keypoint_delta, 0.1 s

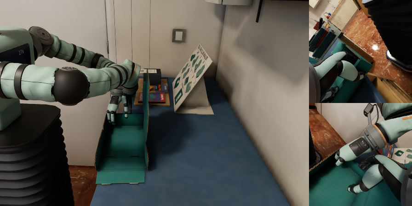R -101 442 846, 0 97 -22, -3 22 97, 59, tips 13 3 104, 18 74 105, 3 74 105. L -164 498 877, 1 99 13, 14 -13 98, 5, tips 13 -33 103, 17 -52 105, 3 -49 104. Base. Camera 1382, 1 42 91, 100 -2 0

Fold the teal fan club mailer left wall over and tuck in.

R500518501500492483499503492t500500500i500505501m501504501 L501501500498500496499499505t500499500i500500500 B500500500
